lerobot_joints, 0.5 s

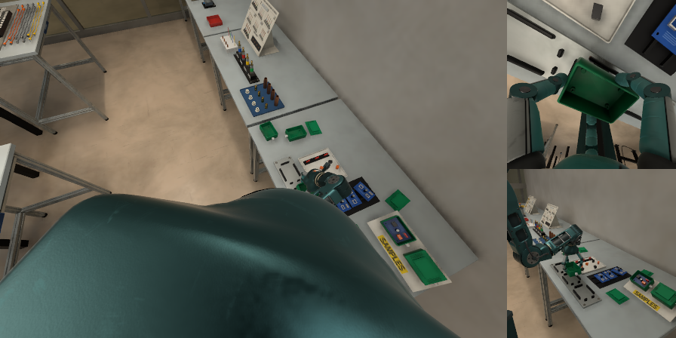R joints 26 6 100 38 -92 113, 428 -98 92, 0 0 -100, -69 -73 0, 82, tips 0 -49 152, 43 25 152, -43 25 152. Torso joints 836. Base. Camera 86 26 859, 39 19 -90, 43 -90 0
{"j1.pos": 26.4, "j2.pos": 6.4, "j3.pos": 99.5, "j4.pos": 38.0, "j5.pos": -91.6, "j6.pos": 112.8, "grip.pos": 56, "thumb_x.pos": 0.0, "thumb_y.pos": -49.0, "thumb_z.pos": 152.4, "index_x.pos": 42.8, "index_y.pos": 24.7, "index_z.pos": 152.1, "middle_x.pos": -43.2, "middle_y.pos": 24.9, "middle_z.pos": 152.1, "t1.pos": 835.5, "forward.pos": 0.0, "left.pos": 0.0, "turn_left.pos": 0.0}

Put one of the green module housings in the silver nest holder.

{"j1.pos": 26.5, "j2.pos": 4.8, "j3.pos": 92.3, "j4.pos": 38.1, "j5.pos": -85.4, "j6.pos": 106.9, "grip.pos": 46, "thumb_x.pos": 0.0, "thumb_y.pos": -42.0, "thumb_z.pos": 151.4, "index_x.pos": 21.8, "index_y.pos": 20.7, "index_z.pos": 148.1, "middle_x.pos": -21.2, "middle_y.pos": 20.9, "middle_z.pos": 148.1, "t1.pos": 835.6, "forward.pos": -0.3, "left.pos": 0.0, "turn_left.pos": 0.0}
